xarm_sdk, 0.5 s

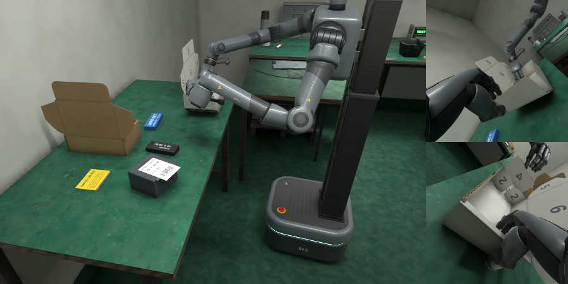R 644 -93 23, 24 -3 -97, -4 100 -4, 59, tips 16 7 123, 27 82 124, 6 83 125, -15 78 121. L 566 255 138, 39 -49 -78, -30 73 -61, 23, tips 17 -27 123, 25 -67 125, 6 -66 124, -14 -66 121. Base. Camera 123 1356 662, 27 -80 -54, -95 -30 -2
right.set_servo_cartesian([643.9, -93.1, 23.1, -177.4, 13.9, -177.3])
right.set_gripper_position(525)
right.move_thumb(16.1, 6.9, 123.1)
right.move_index(26.8, 82.2, 124.3)
right.move_middle(5.6, 83.4, 124.6)
right.move_ring(-15.3, 77.6, 121.0)
left.set_servo_cartesian([565.7, 255.3, 138.5, -141.9, 7.9, -151.7])
left.set_gripper_position(204)
left.move_thumb(17.0, -26.8, 123.3)
left.move_index(25.3, -66.7, 124.6)
left.move_middle(5.6, -66.0, 124.5)
left.move_ring(-14.3, -66.2, 121.1)
base.move(0.0, 0.0, 0.0)

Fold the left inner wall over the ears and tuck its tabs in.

right.set_servo_cartesian([643.5, -93.6, 13.0, -176.7, 13.9, -177.2])
right.set_gripper_position(512)
right.move_thumb(16.4, 8.2, 123.3)
right.move_index(26.7, 82.4, 124.5)
right.move_middle(5.6, 83.2, 124.6)
right.move_ring(-14.9, 78.1, 120.9)
left.set_servo_cartesian([567.6, 266.9, 124.8, -143.3, 8.0, -151.8])
left.set_gripper_position(150)
left.move_thumb(17.2, -31.1, 122.9)
left.move_index(25.1, -62.5, 124.3)
left.move_middle(5.6, -64.5, 124.5)
left.move_ring(-14.6, -65.5, 121.1)
